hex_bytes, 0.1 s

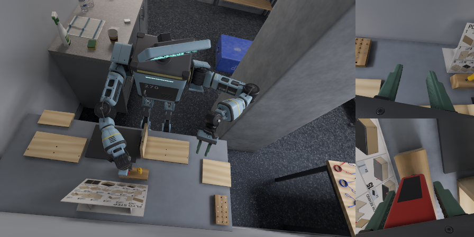R -154 1145 236, 0 100 0, 7 0 100, 61. L 281 912 294, -19 64 -74, -97 1 26, 40. Base. Camera 2058, 13 87 48, 99 -15 0

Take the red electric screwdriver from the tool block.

800800800800800800BF7800800800800800800A32800800800
